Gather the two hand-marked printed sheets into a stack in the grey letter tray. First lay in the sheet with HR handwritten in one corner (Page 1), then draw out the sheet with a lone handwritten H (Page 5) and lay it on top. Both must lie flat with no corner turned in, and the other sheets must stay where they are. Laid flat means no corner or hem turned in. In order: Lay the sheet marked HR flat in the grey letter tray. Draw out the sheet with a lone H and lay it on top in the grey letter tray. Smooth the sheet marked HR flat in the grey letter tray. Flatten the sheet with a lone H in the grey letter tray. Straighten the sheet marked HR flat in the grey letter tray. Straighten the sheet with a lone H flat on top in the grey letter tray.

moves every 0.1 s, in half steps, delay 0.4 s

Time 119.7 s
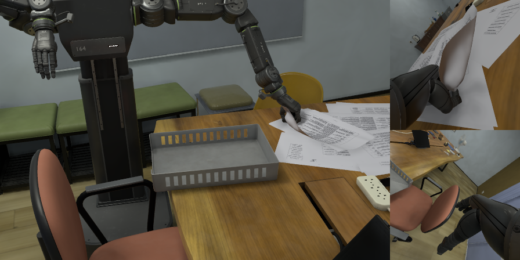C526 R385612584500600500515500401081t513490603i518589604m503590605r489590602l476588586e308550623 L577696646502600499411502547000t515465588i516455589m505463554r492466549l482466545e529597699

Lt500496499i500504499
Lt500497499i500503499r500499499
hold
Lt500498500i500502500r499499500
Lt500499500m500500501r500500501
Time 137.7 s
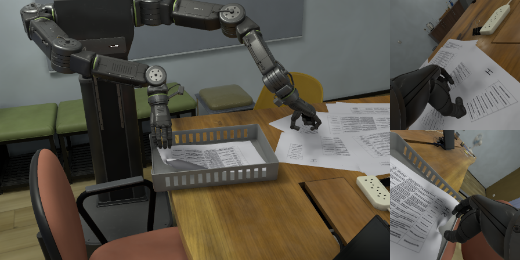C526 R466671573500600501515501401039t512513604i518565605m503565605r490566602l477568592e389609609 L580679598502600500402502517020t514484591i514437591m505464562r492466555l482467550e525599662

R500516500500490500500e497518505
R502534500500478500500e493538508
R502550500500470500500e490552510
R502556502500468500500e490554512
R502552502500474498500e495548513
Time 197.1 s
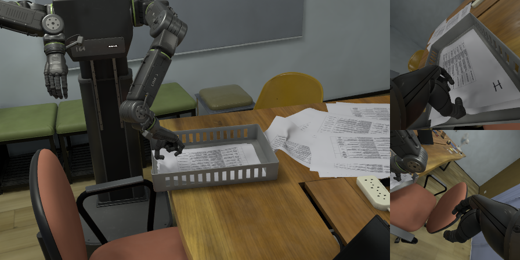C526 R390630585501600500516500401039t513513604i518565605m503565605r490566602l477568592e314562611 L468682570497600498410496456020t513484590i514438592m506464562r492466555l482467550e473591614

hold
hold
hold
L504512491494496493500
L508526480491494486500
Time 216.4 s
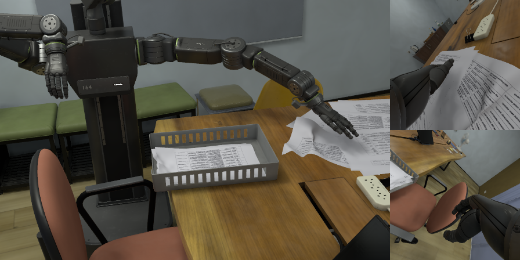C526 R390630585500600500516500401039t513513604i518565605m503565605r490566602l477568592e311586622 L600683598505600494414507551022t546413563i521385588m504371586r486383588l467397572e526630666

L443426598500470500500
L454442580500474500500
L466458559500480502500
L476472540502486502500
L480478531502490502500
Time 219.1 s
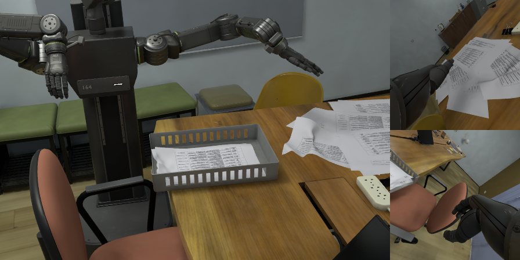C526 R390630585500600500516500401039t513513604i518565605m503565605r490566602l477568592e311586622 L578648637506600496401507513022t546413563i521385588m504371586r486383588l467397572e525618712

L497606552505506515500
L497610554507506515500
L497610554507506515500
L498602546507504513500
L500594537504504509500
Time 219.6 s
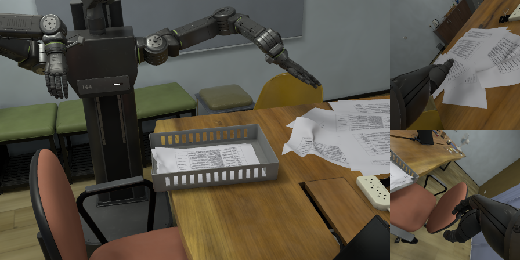C526 R390630585500600500516500401039t513513604i518565605m503565605r490566602l477568592e311586622 L578662644500600499401500516022t546413563i521385588m504371586r486383588l467397572e522613716

L499582525
L502572518
L501558512
L499546506
L499536504
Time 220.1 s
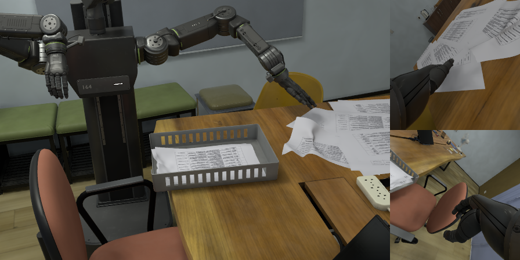C526 R390630585500600500516500401039t513513604i518565605m503565605r490566602l477568592e311586622 L578683653491600503402490520022t546413563i521385588m504371586r486383588l467397572e521613718

L498528502
hold
L498508500500500500500
hold
hold
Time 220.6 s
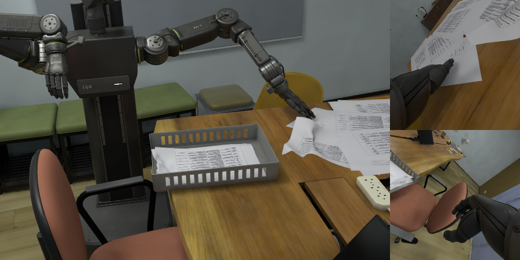C526 R390630585500600500516500401039t513513604i518565605m503565605r490566602l477568592e311586622 L578694654490599503403490520022t546413563i521385588m504371586r486383588l467397572e523615716

L493504504500502502500
L487502507500504502500
L478502511500510502500
L470502513501514504500
L463500516501516504500i500502502
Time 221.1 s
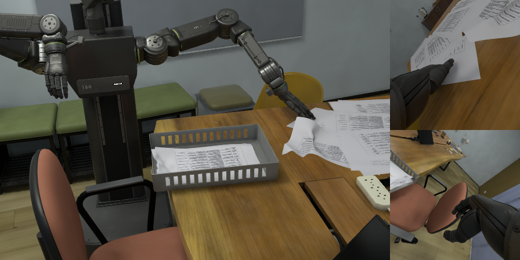C526 R390630585500600500516500401039t513513604i518565605m503565605r490566602l477568592e311586622 L578695654491600503402491520023t546413563i521384587m503371585r486383587l467397572e523615715

L459500517501518504500
L459502519500518502500
L459502519500520502500
L463502518500518502500
L468500515501516504500
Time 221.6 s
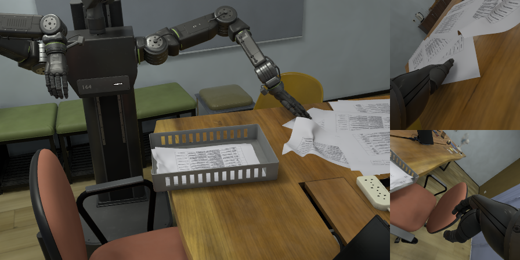C526 R390630585500600500516500401039t513513604i518565605m503565605r490566602l477568592e311586622 L574696656492600504404491527023t546413563i521383586m503371585r486382587l467397572e522613718

L476500511501512504500
L481500508501508504500
L487502507
L491502504
hold
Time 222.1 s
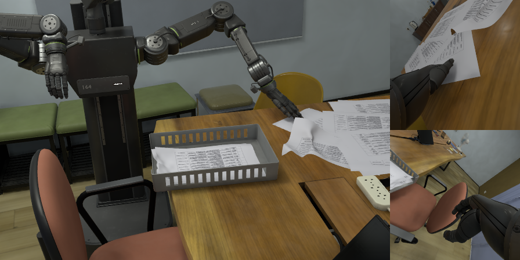C526 R390630585500600500516500401039t513513604i518565605m503565605r490566602l477568592e311586622 L567696660492600505408491539023t546413563i521383586m503371585r486382587l467397572e519610722

hold
hold
L498484502
L502466502
L511448502
L520436506e486486513
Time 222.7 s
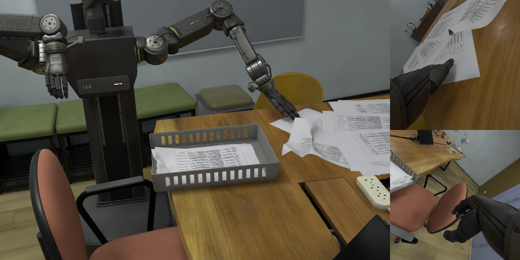C526 R390630585500600500516500401039t513513604i518565605m503565605r490566602l477568592e311586622 L566696660492600505409491541024t546413563i521383586m503370585r486382587l467397572e518608723

L537424508
L557416510500498498500
L581426517498494492500
L601442523497488486500
L615466529494484481500
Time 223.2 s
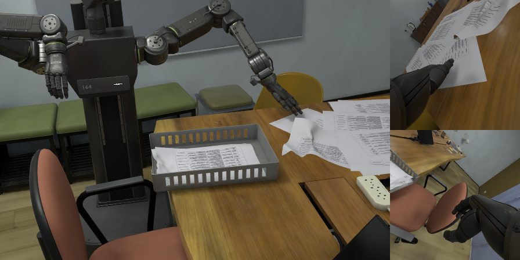C526 R390630585500600500516500401039t513513604i518565605m503565605r490566602l477568592e311586622 L568688661491599505409490541022t546413563i521385588m503371586r486383588l467397572e516606725

L623480531493480477500
L626492532493476475500
L626494534494476473500
L626496534494476473500
L626496534494476473500
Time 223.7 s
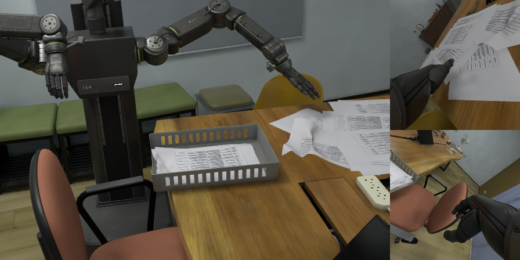C526 R390630585500600500516500401039t513513604i518565605m503565605r490566602l477568592e311586622 L586676664497600503407496535022t546413563i521385588m503371586r486383588l467397572e516606724

L628498534494476473500
L626498532494476473500
L619498532495476475500
L606496528495478477500
L587496522496482480500
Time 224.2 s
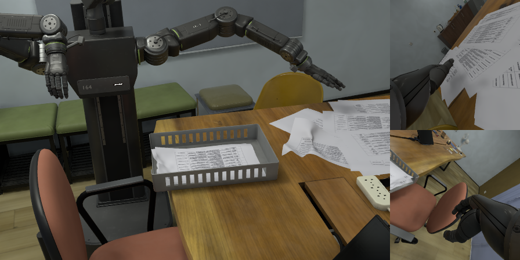C526 R390630585500600500516500401039t513513604i518565605m503565605r490566602l477568592e311586622 L612675671513599499403513520022t546413563i521385588m503371586r486383588l467397572e522614717

L563498517497488484500
L537500512499492488500
hold
hold
hold
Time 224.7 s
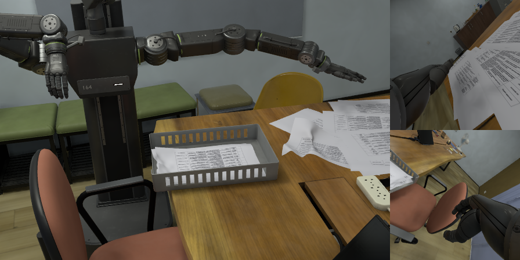C526 R390630585500600500516500401039t513513604i518565605m503565605r490566602l477568592e311586622 L635675676527596498404527505022t546413563i521385588m503371586r486383588l467397572e528627701

hold
hold
Lm500504504
hold
hold
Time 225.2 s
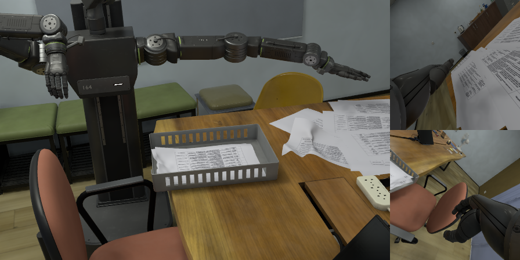C526 R390630585500600500516500401039t513513604i518565605m503565605r490566602l477568592e311586622 L638675677531595499405531503022t546413563i521385588m503371586r486383588l467397572e529633693

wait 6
R498502500 L496502501
R498514500e502516498 L496514501e499516496
R497532503e502534498 L496530501e499534496
R497552503e502550498 L497550503e501552494
R498564502e501558496 L497560503e501560494
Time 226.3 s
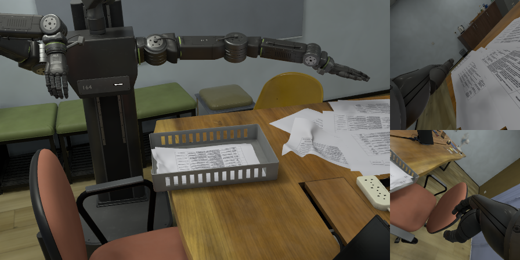C526 R390630585500600500516500401039t513513604i518565605m503565605r490566602l477568592e311586622 L638675677531595499405531503020t546413563i521385588m503375589r486383588l467397572e529633693

R498564500e501558496 L497562503e501562494
R498558500e502556498 L497556503e499558496
R496552501e502554500 L496552501e499556496
R497552503e502552500 L496550501e500556498
R498552502e502552500 L496550501e500556498
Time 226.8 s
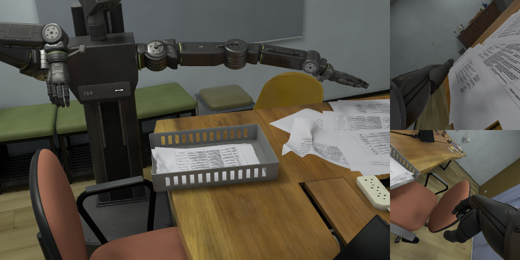C526 R390639585500600500516500401039t513513604i518565605m503565605r490566602l477568592e311592622 L638683677531595499405531503020t546413563i521385588m503375589r486383588l467397572e529640692

R498546502e502550502 L496544501e500552500
R498530500e503540503 L496530501e500540502
hold
L497502503
hold
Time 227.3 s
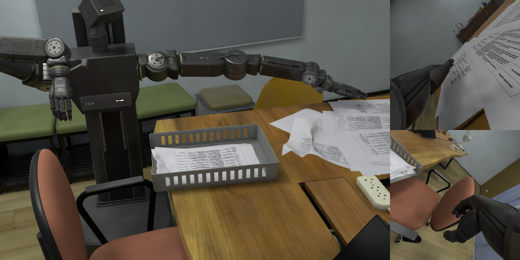C526 R390649585500600500516500401039t513513604i518565605m503565605r490566602l477568592e311603622 L638693677531595499405531503020t546413563i521385588m503375589r486383588l467397572e529651692

hold
hold
L498510500
L496522501
R498500502 L496530501
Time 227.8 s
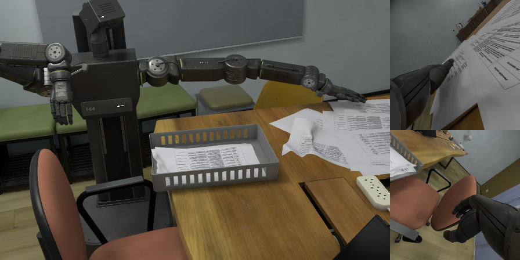C526 R390653585500600500516500401039t513513604i518565605m503565605r490566602l477568592e311608622 L638697677531595499405531503020t546413563i521385588m503375589r486383588l467397572e529655693

L497528503
L498522502
L496516501
hold
L496506501
